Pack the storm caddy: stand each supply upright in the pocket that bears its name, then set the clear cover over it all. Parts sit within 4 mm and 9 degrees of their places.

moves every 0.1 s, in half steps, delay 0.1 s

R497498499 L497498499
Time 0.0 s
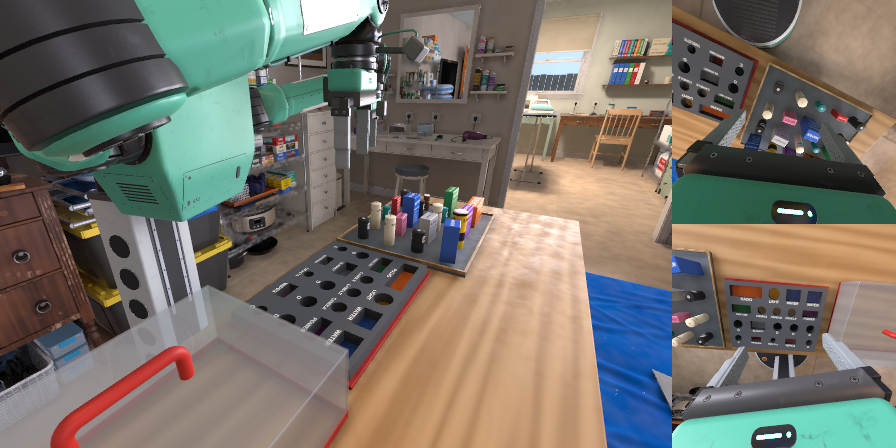C522 R509528382500600500470500405110e462496305 L520540471500600500530500595110e508498563

R497500499 L497500499
Re502498499 Le502496499
Re501494497 Le502490499
Re501490497 Le502486499
Re501488497 Le503484501
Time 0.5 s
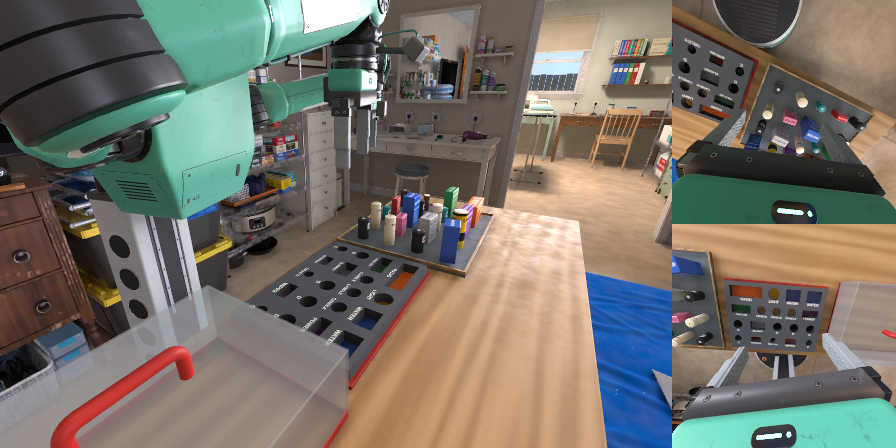C522 R509528382499600500470500405110e462495305 L520540470500600500530500595110e508496563

Re500486496 Le504480500
Re500484496 Le504478500
Re500484496 Le503478501
Re501484497 Le503478501
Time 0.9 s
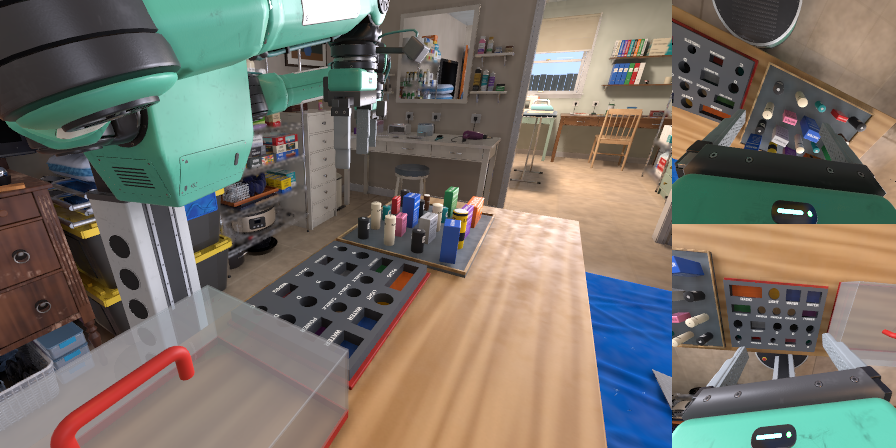C522 R509528382499600500470500405110e462490304 L520540471500600500530500595110e509491563

Re501484497 Le504478498
Re501486497 Le504480498
R497498499e501490497 Le503484497
R497496499e500492500 L497496499e504488498
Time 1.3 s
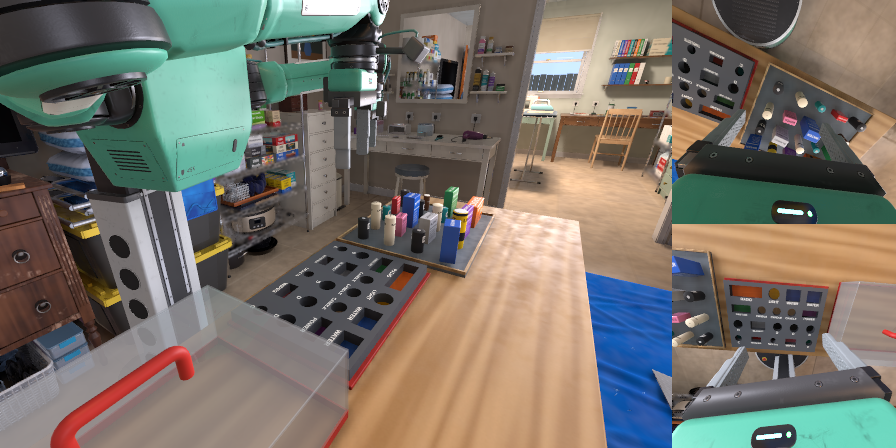C522 R509529382499600500470500405110e462487303 L520540470500600500530500595110e509486564

Re499492498
hold
hold
R494500496500504500500 L499500503500504500500
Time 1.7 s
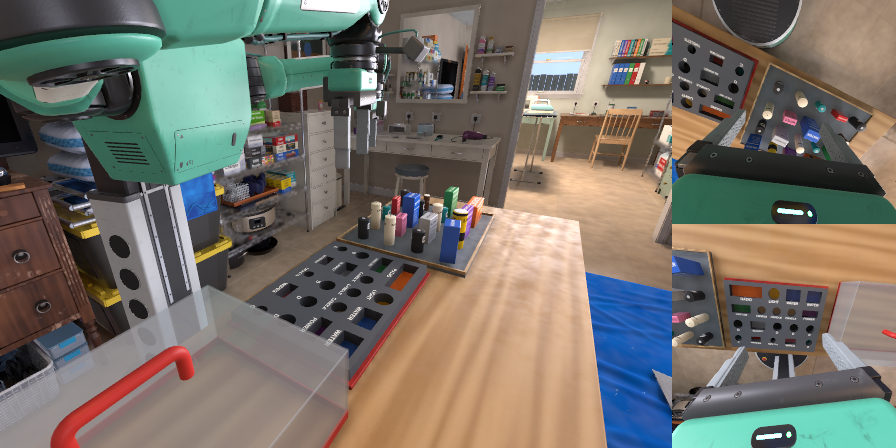C522 R509528382500600500470500405110e461486303 L520540470500600500530500595110e509485564

R488500488500508500495 L500500504500508500500
R480502476500514500500 L502504508500514500500
R472504467500522500490 L505508511500522500500
R465508457500530500500 L507510515502530499500
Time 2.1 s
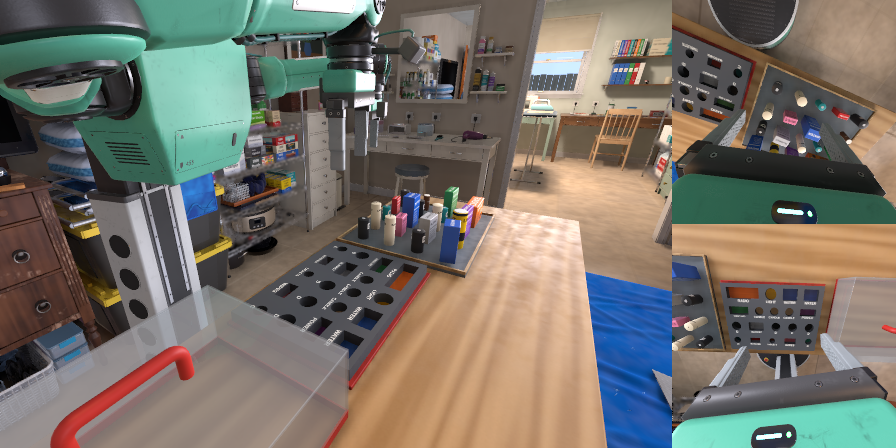C522 R506529378499600500462500408100e457487299 L521541472500600500538500592110e508487565

R459510448500536500495 L508512518502536499500
R457512445500536500500 L511514519500538500500
R457510445500536500495 L511514519499538498500
R458510447500536500500 L509514520499536498500
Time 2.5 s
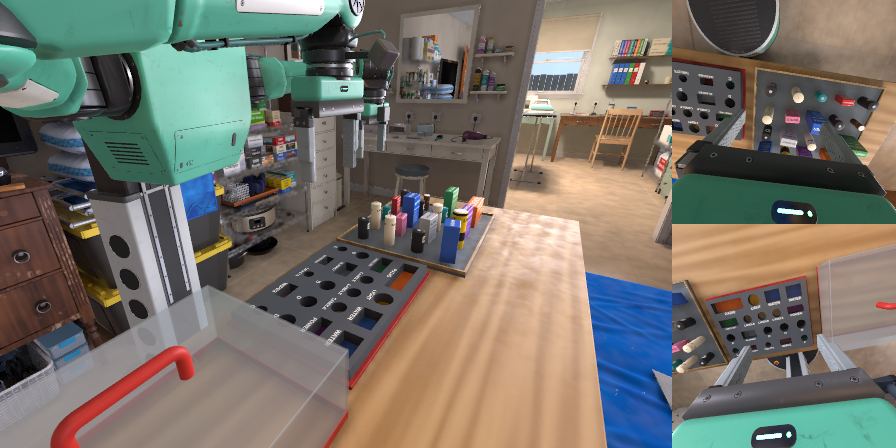C522 R497532367500600500439500421090e443489290 L524544476500600500562500578110e505489568

R458510447500538500495 L510514522500536500460
R458510447500538500500 L512514521500538500460
R458510447500536500495 L511514519502538499460
R458510447500536500500 L509514520502538499464
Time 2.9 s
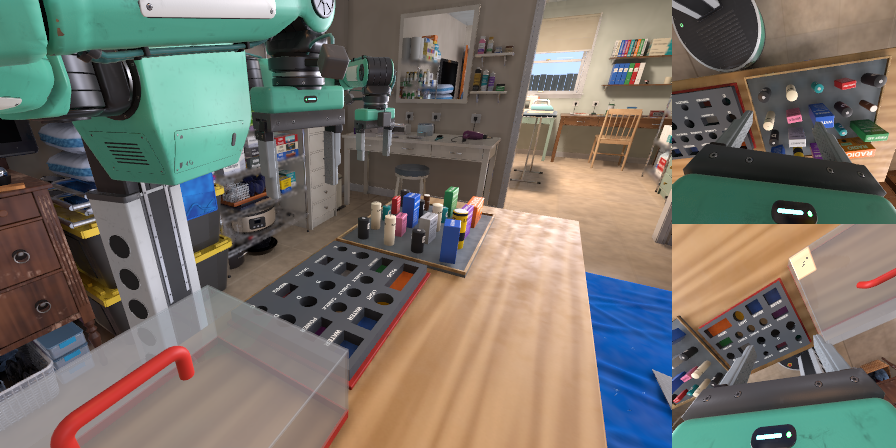C522 R488534355500600501419500442080e427491283 L527548480500600500582500557067e502491572

R457510445500538500495e425502479 L509514520500538500500e487500510
R458510447500538500500 L512514521500536500500
R458510447500536500495 L512512521500536500500
R458512447498536501500 L511514519500538500500
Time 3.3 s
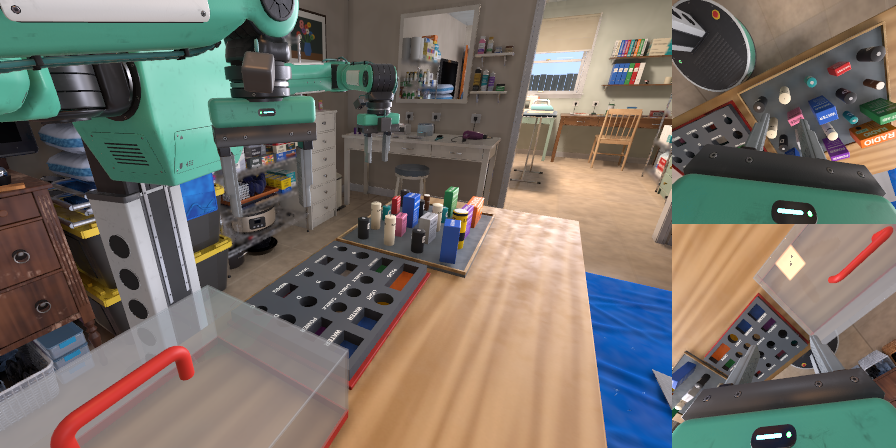C522 R479537343500600501405501468070e409493279 L530552485500600500595500532042e499492574

R459512448498536501494 L511514519500538500500
R459512448500536500500 L510516522500536500500
R458512447500536500495 L510516522499536498500
R458514447500536500500 L509516520499538498500
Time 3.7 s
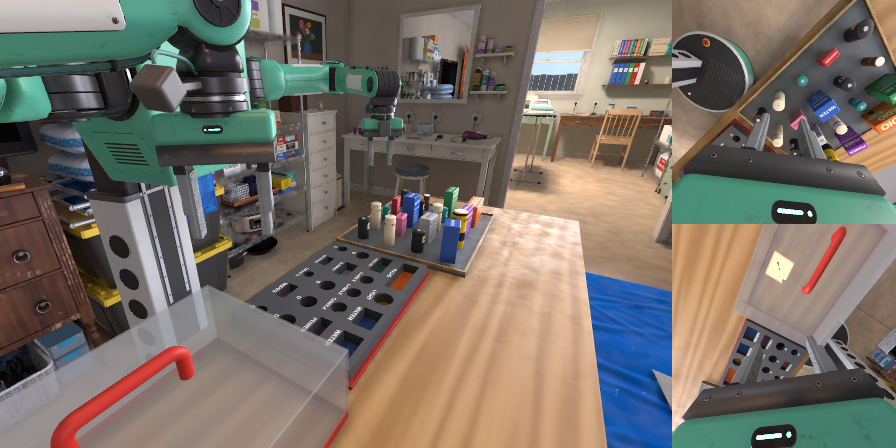C522 R470540331500600501400500495059e391495279 L532555489500600500600500503042e496494577

R458514447500538500495 L512516521502538499500
R458516447500538500500 L512518521502538499500
R461518448500538500495 L512518521500538500500
R461522448500536500500 L509520520500536500500
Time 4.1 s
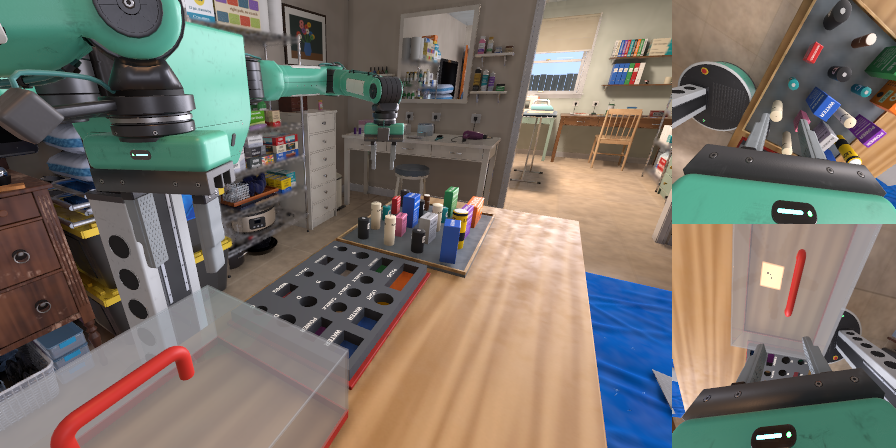C522 R461544319500600501403500524049e374496281 L535560494500600500597500474042e494495578

R459524448498534501497 L510522522500536500500e491498504
R464528455498532501500 L512524521500538500500
R471530465500526500500 L511524519500538500500
R481526478500516500500 L508526518500532500500
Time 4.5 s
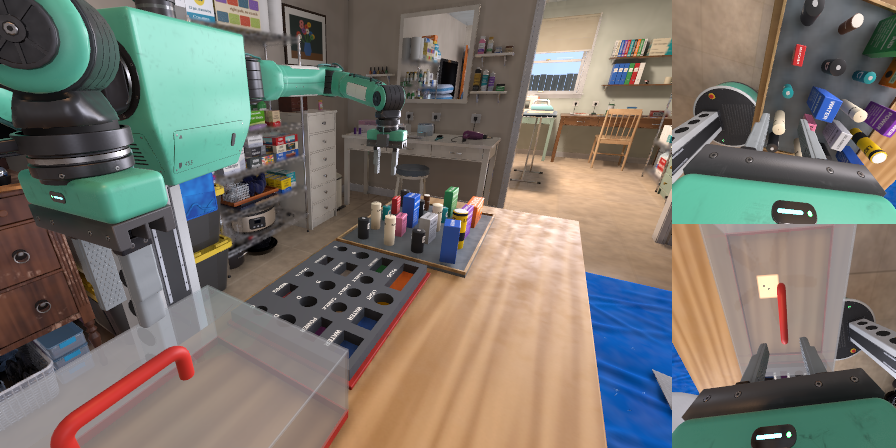C522 R453550308500600500412500548046e362495285 L538565498500600500585500447042e493496579

R491518489500508500500 L507526516499524498500
R497510497 L505524511499516498500
L501520506500510500500
L499510503
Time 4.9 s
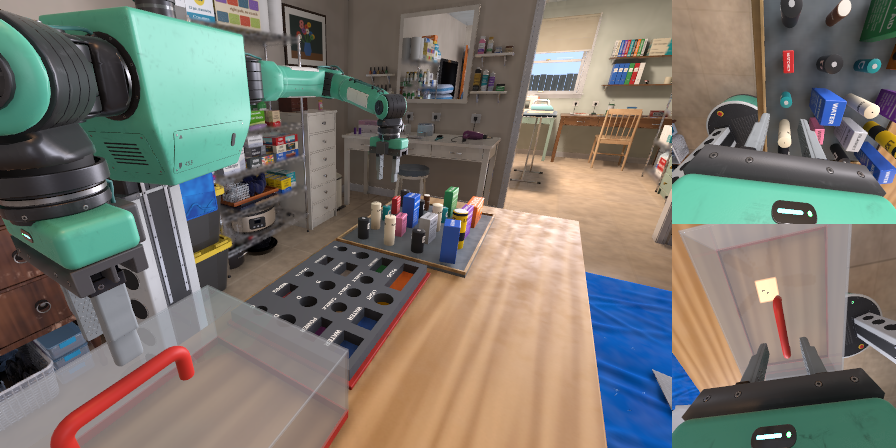C522 R451554305500600501415500553046e360495286 L540571501500600500575500434042e492497580

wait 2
L498498501
hold
L498498501
R497496503
hold
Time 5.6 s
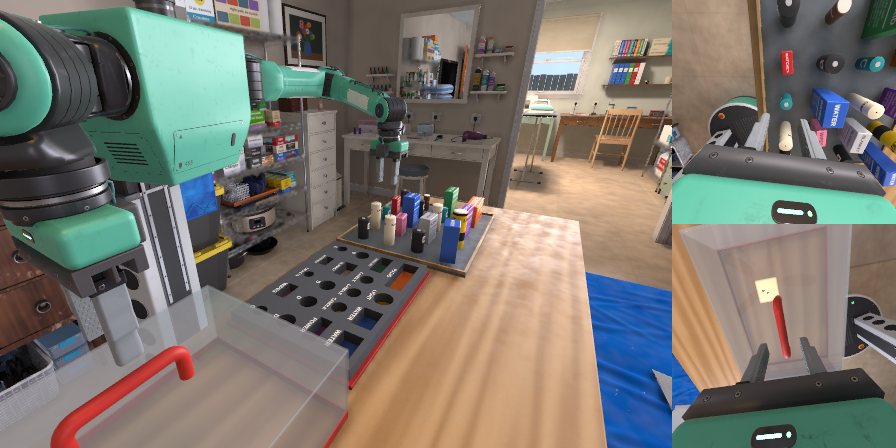C522 R451554306500600500415500553046e360495286 L540571501500600500574500433042e492497580

R498498501
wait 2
L498506501
L498516501
L500530500
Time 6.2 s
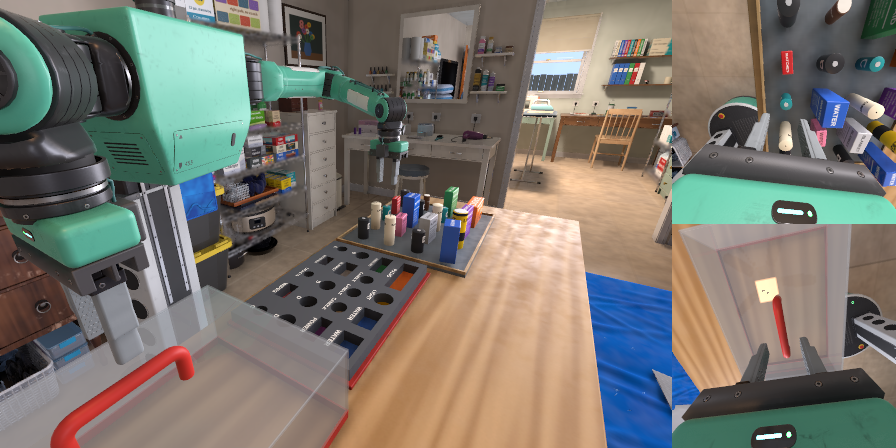C522 R451554306500600500415500553046e360495286 L540573501500600500574500433042e492498580

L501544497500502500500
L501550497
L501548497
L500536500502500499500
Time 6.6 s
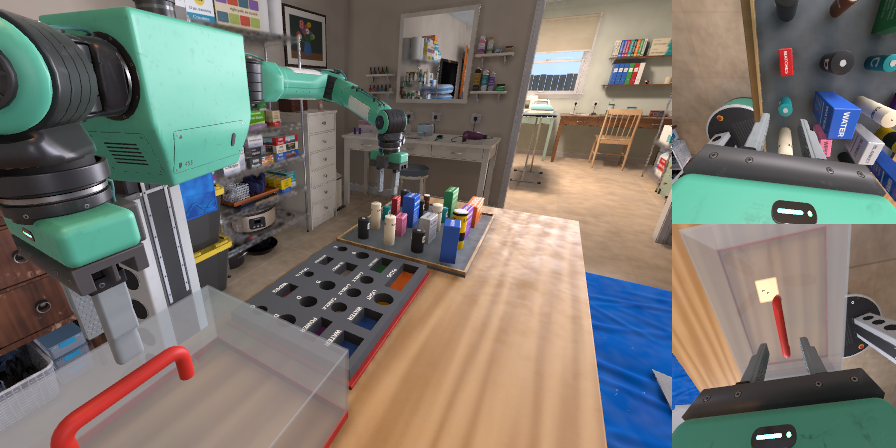C522 R451554306500600500415500553046e360495286 L540583500500600500574500432042e495501578

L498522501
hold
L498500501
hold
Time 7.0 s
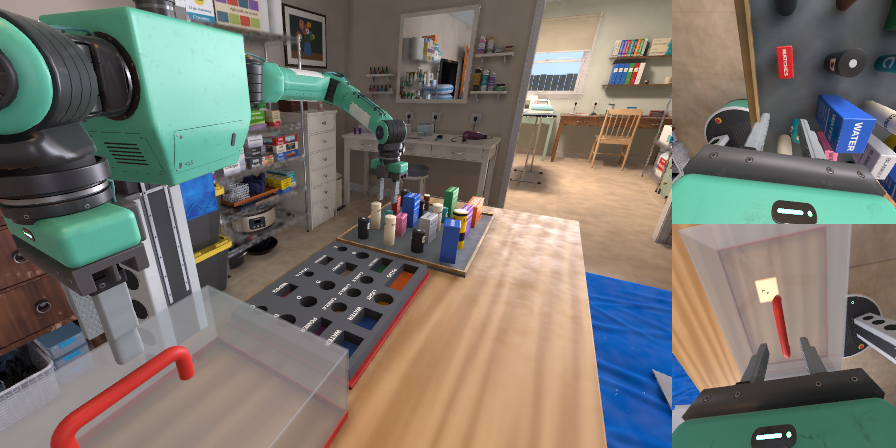C522 R451554306500600500415500553046e360495286 L541587500500600501574501432042e496502577

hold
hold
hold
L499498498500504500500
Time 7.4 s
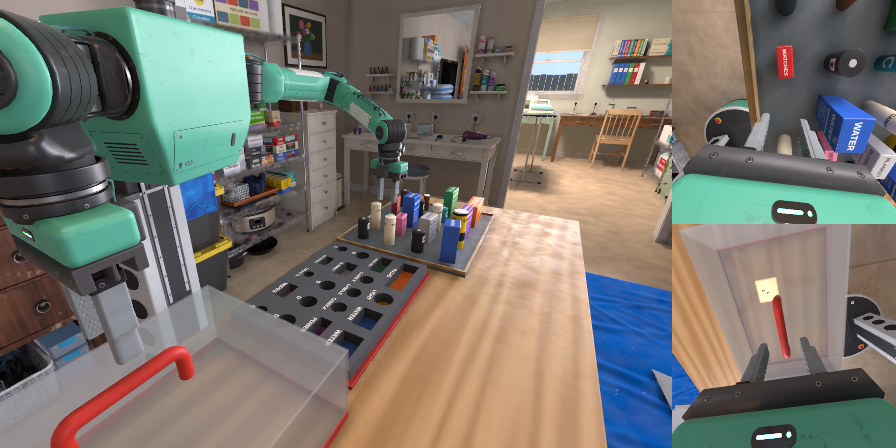C522 R451554306500600500415500553046e360495286 L541587500500600501574500432042e496502577

L498496495500508500500
L498494490500516500500e510492493
L498494486500522500500
L500492480500530500500
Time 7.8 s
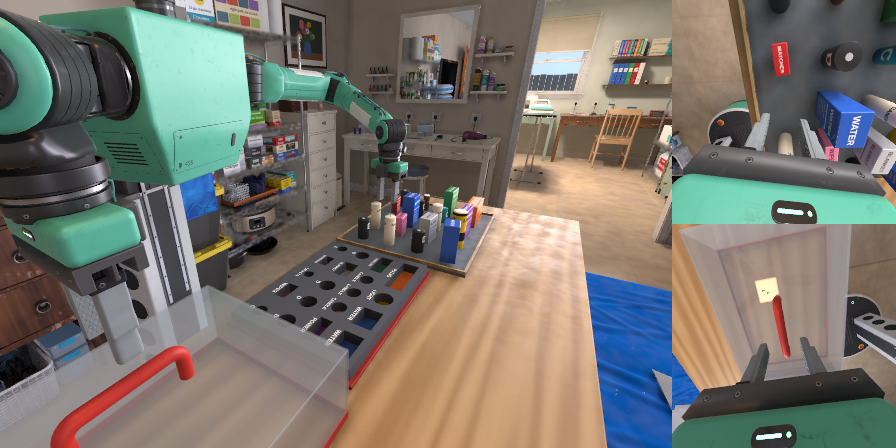C522 R451554306500600500415500553046e360495286 L540586498500600501567501426042e497501575

L500490476498534501500
L499488474498536501500
L498490477500538500500
L498490477500538500500
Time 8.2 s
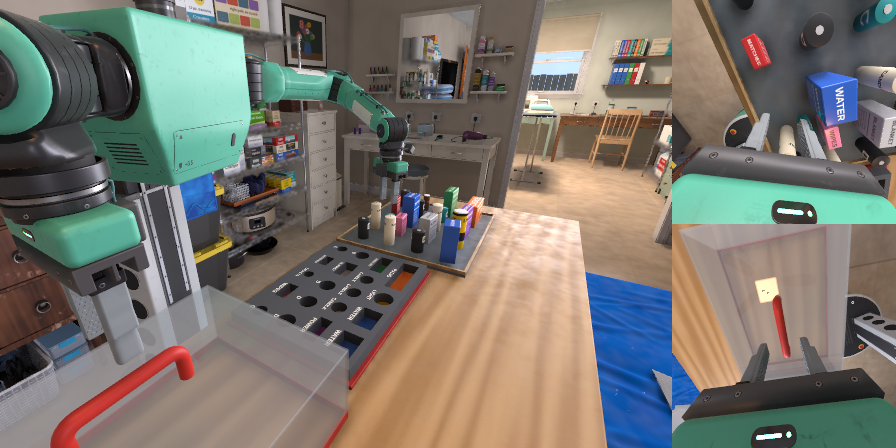C522 R451554306500600500415500553046e360495286 L541584493500600500546500411042e501501573

L497490475500536500500
L499492474499536498500
L500494476499538498500
L500496476498536501500e519496480
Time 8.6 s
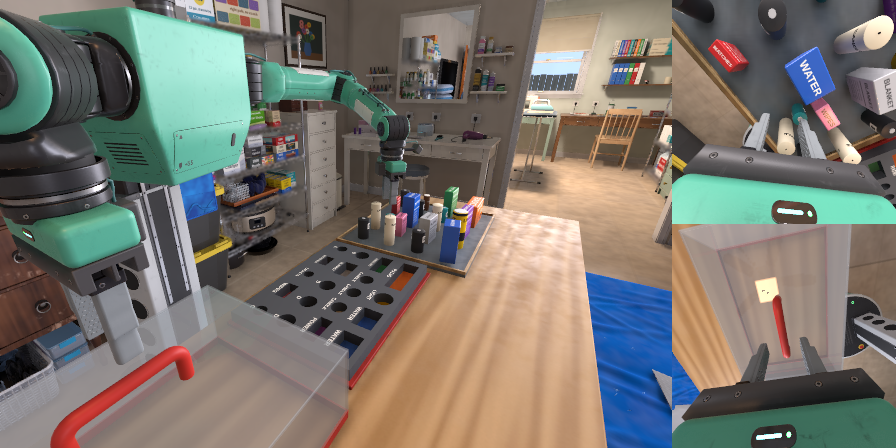C522 R451554306500600500415500553046e360495286 L541583487501600500518500402042e504501569

L498500477498534501500e520496477
L498508481500532500500
L498514486500526500500
L499518489500516500500
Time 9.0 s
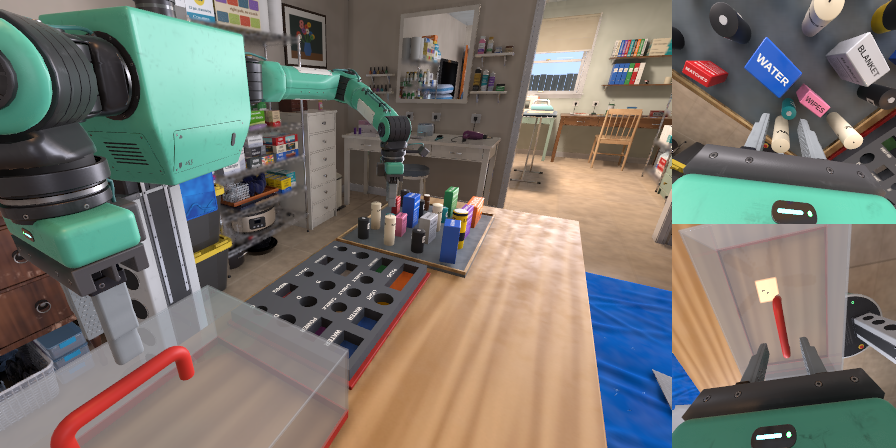C522 R451554306500600500415500553046e360495286 L541584482500600500492500400042e508501566

L500518496500508500500
L499510498
L498502501
hold
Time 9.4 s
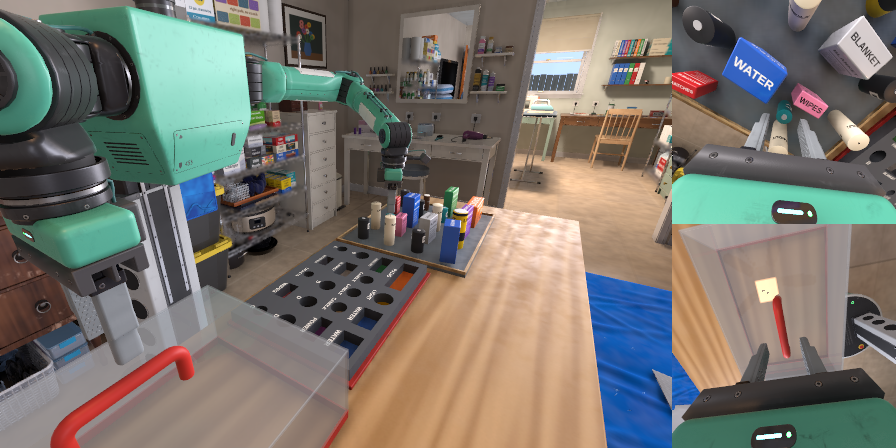C522 R451554306500600500415500553046e360495286 L541587481500600500487500401042e509502564

hold
L498498501500496500500
L498498501500492500500
L498498501500486500500
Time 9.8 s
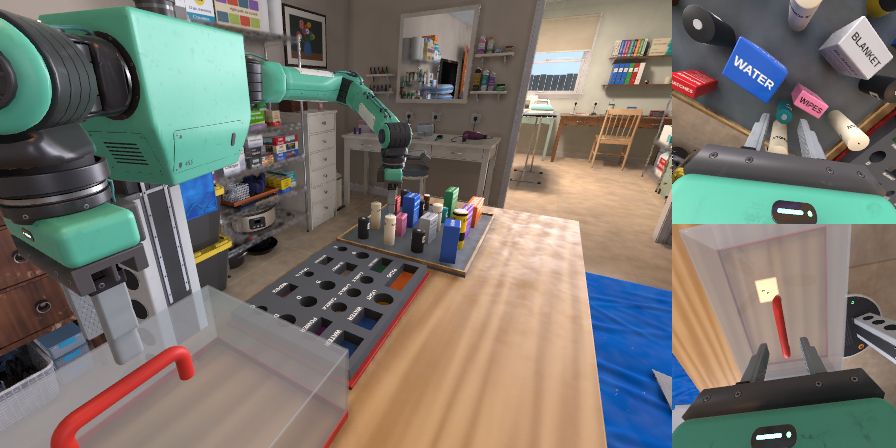C522 R451554306500600500415500553046e360495286 L541587481500600500489500401042e509502564

L498498501500478500500
L498498501499470498500
L499498503499466498500
L499498503500464500500
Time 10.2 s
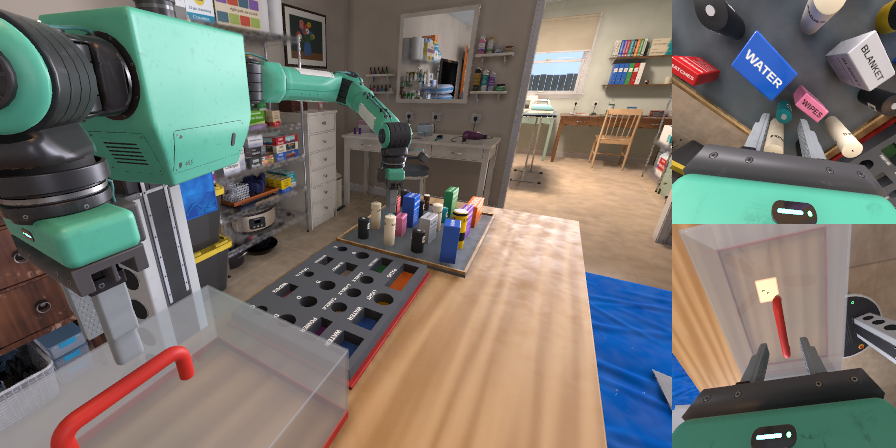C522 R451554306500600500415500553046e360495286 L541587481500600500508500400042e508502565

L498498501500462500500
L498496501500462500500e502496499
L498496501500464500500
L500496500500464500500
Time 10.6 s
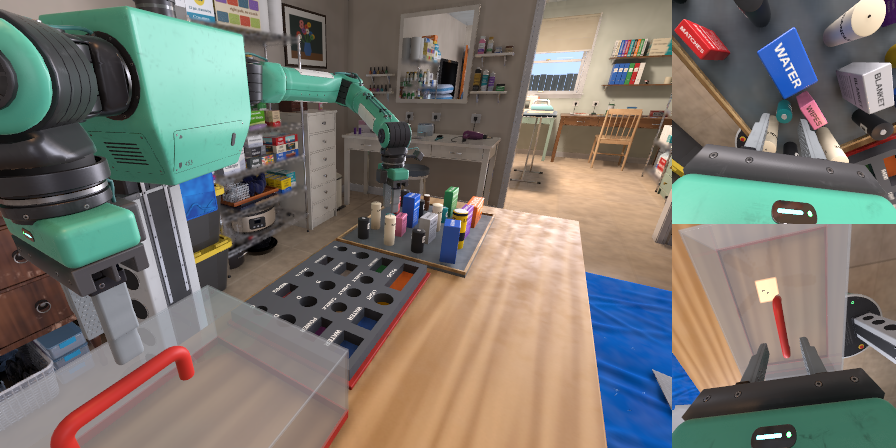C522 R451554306500600500415500553046e360495286 L541586481500600500536500407042e508502565

L498498501500462500500
L499498503500462500500
L499498503500464500500
L498498501500464500500
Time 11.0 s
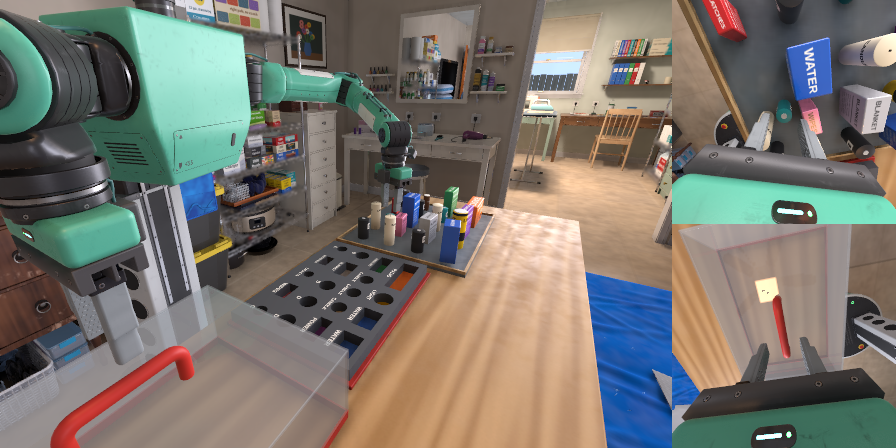C522 R451554306500600500415500553046e360495286 L541586481500600500561500421042e508503565

L498498501500462500500
L498498501499462498500e503496497
L499496503499464498500
L499496503500464500500
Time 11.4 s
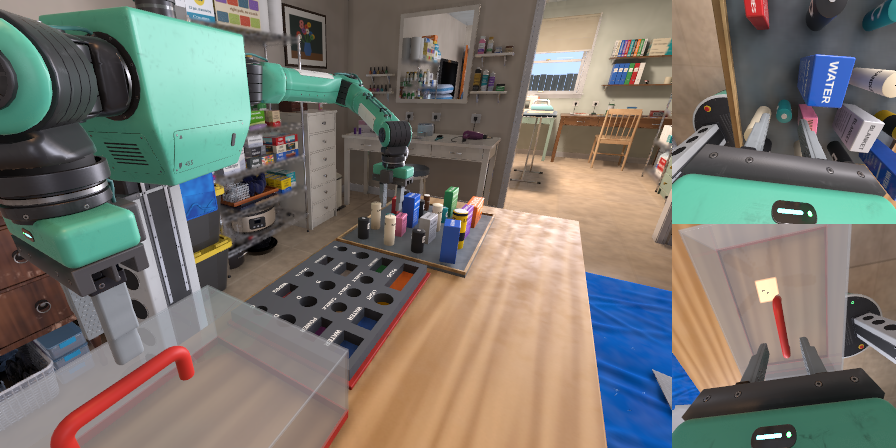C522 R451554306500600500415500553046e360495286 L541586481500600500579500439042e508503565

L498498501500464500500
L498498501500462500500
L498498501500462500500
L498498501500464500500
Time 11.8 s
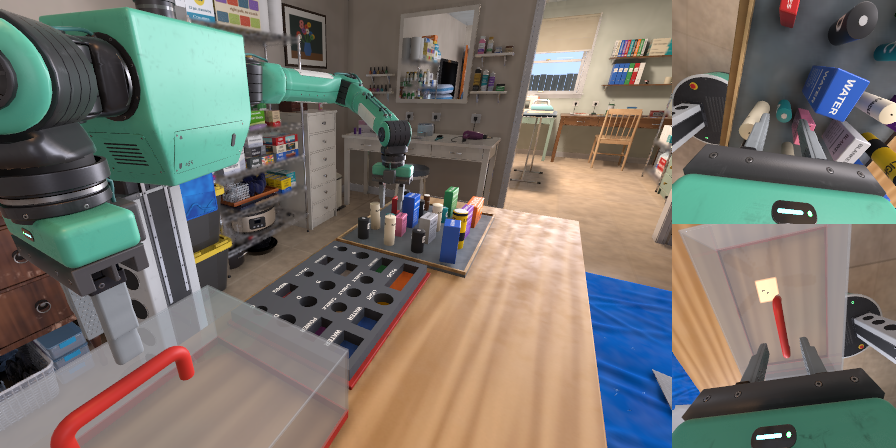C522 R451554306500600500415500553046e360496286 L541586481500600500594500467042e508504565

L498498501500464500500
L499496503500462500500
L499496503500462500500
L498498501499464498500
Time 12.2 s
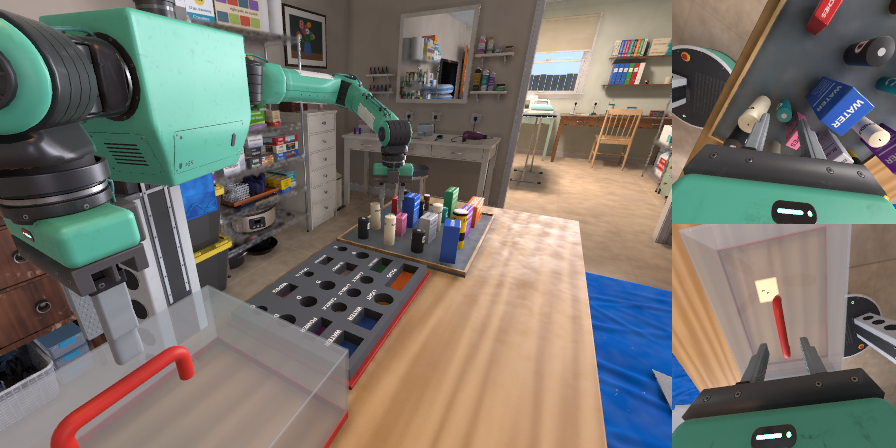C522 R451554306500600500415500553046e360496286 L541585481500600500600500496042e507504566

L498498501499464498500e503496497
L498498501500464500500
L498498501498464501500
L498500501498462501500
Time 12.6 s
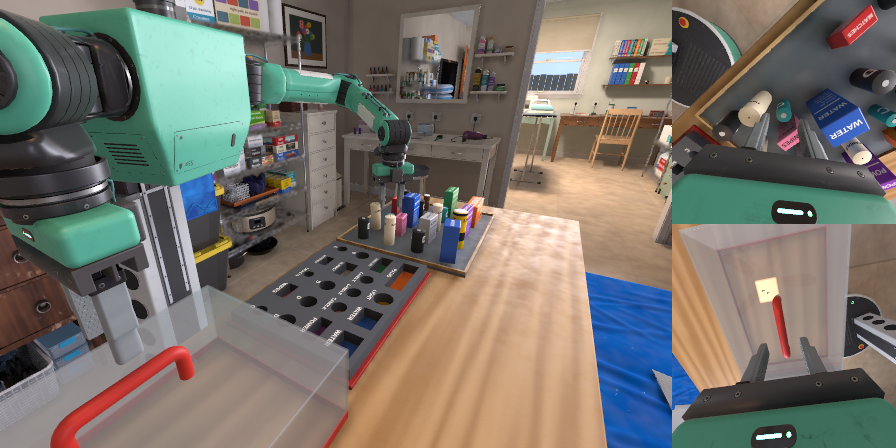C522 R451554306500600500415500553046e360496286 L541585481501600500597499524042e507504566

L499498503500464500500
L498498501500464500500
L498500501500462500500
L498500501500462500500
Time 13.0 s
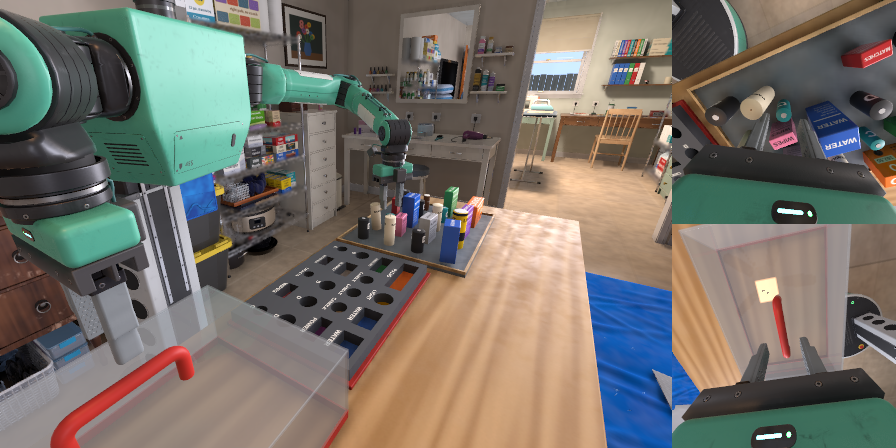C522 R451554306500600500415500553046e360496286 L541585481500600499586500550042e507505566

L498500501500464500500
L499500503500464500500
L499502503500464500500
L498504501499470498500e503498497
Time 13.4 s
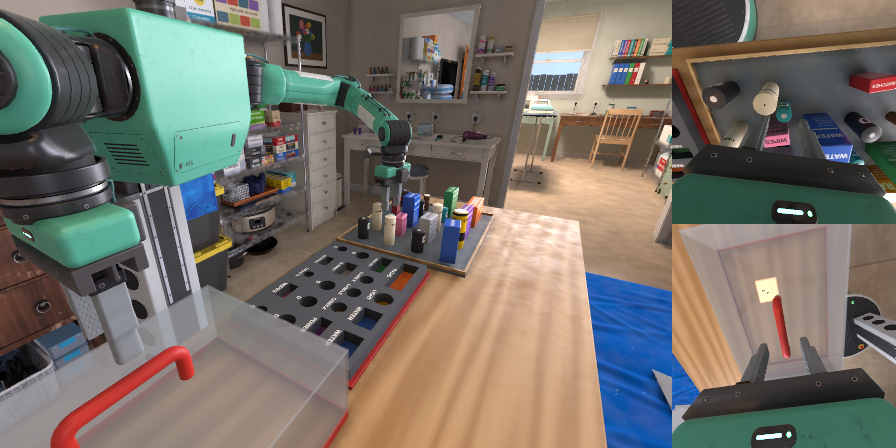C522 R451554306500600500415500553046e360496286 L541586481500600500569500573042e507506566

L498504501499476498500
L498504501500482500500
L498504501500488500500
L498502501
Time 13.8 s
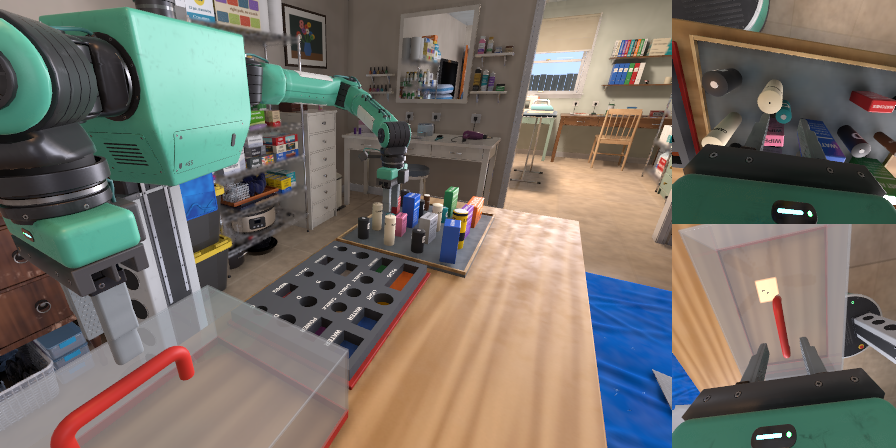C522 R451554306500600500415500553046e360495286 L541587481501600500555500584042e507506566

hold
hold
L500506500
L500516500501500502500
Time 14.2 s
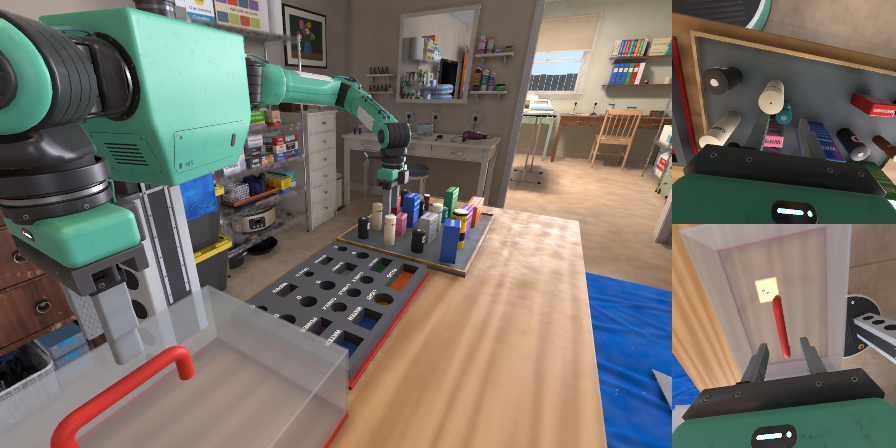C522 R451554306500600500415500553046e360495286 L541588481501600500554500584042e507506566

L498528501
L498536501
L498532501
L498520501
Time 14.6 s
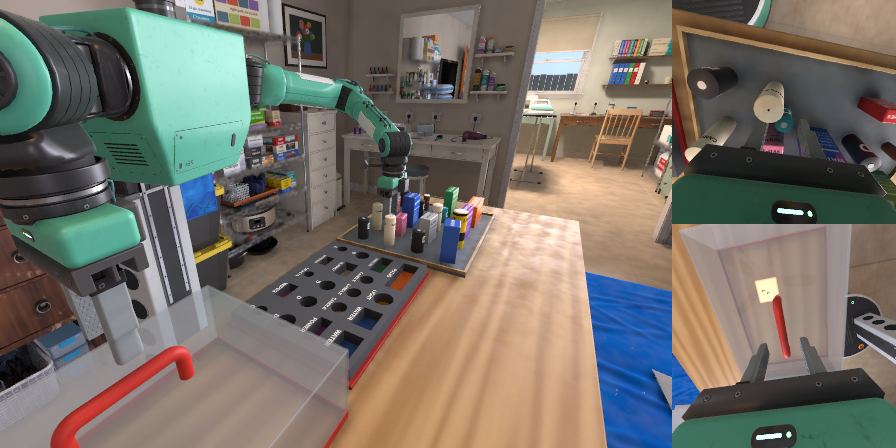C522 R451554306500600500415500553046e360495286 L541595481500600500554500584042e508509564

L498508501
hold
hold
L499498503498500501479
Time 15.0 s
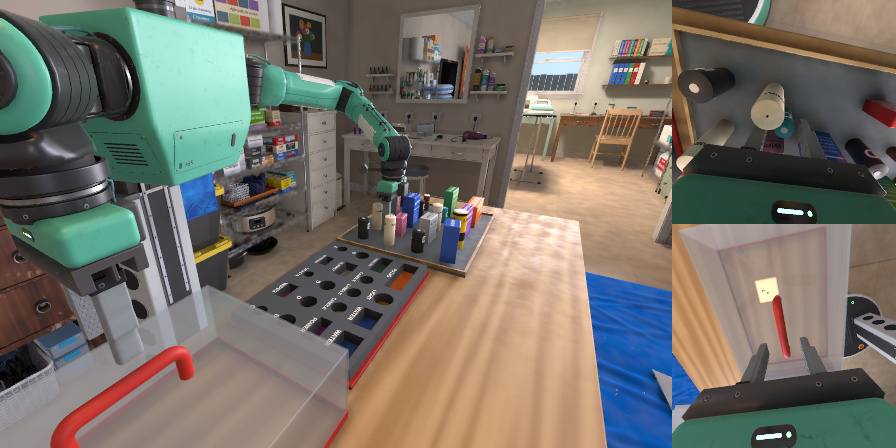C522 R451554306500600500415500553046e360495286 L541596481500600500554500584042e508510564

hold
hold
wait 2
L500498500500500500496
hold
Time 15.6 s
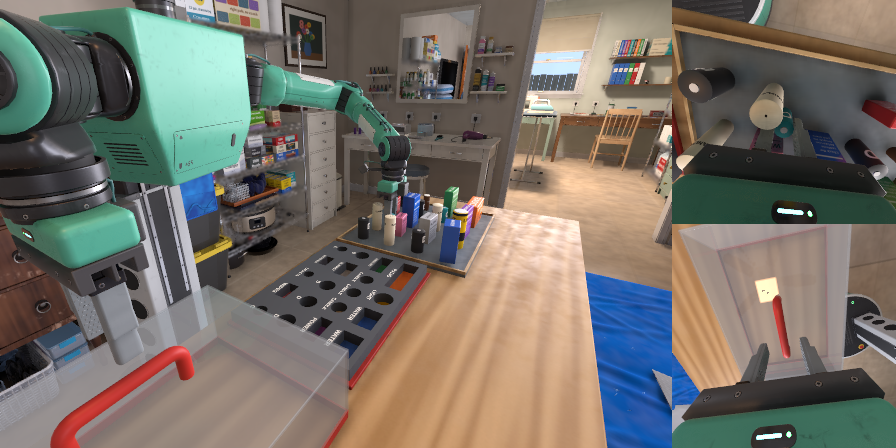C522 R451554306500600500415500553046e360495286 L541596481499600499554501584025e508510564

L498498501
hold
L498496501
L498484501
L497468497
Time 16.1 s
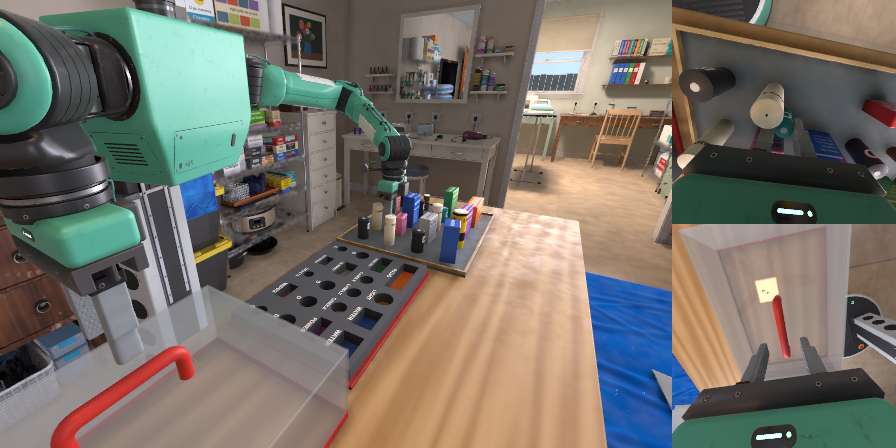C522 R451554306500600500415500553046e360495286 L541595481499600499554501584025e508509564

L487444486500506500500
L477426469500512500500e510476493
L462430447500522500500e524476476
L448444429500530500500e536486457
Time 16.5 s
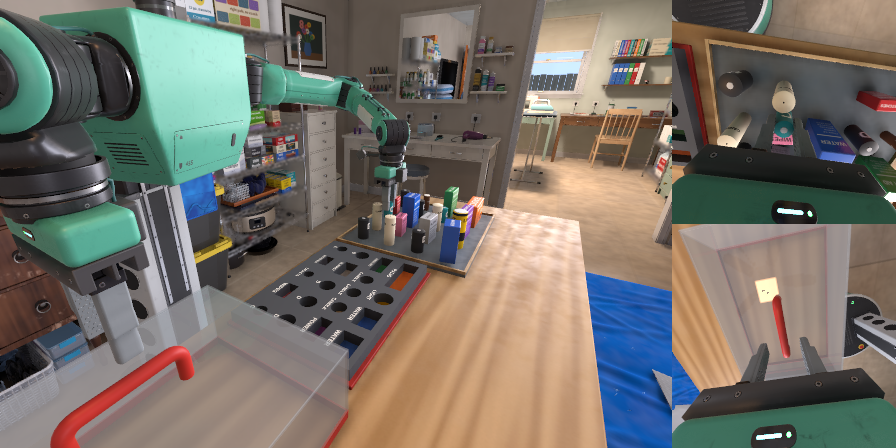C522 R451554306500600500415500553046e360495286 L536581474500600499562501579025e510505562

L441462419500534500500e543492445
L439472416500536500500
L436482413500536500500
L436488413498536501500
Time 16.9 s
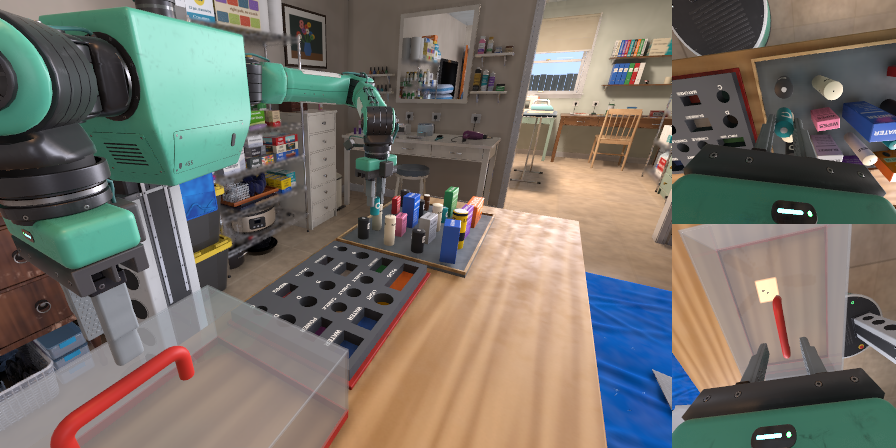C522 R451554306500600500415500553046e360495286 L522575456500600500581500559025e520504548

L435492411498538501500
L438496412498538501500e541508402
L436500413497536499500e536506396
L436502413499536498500e532506391
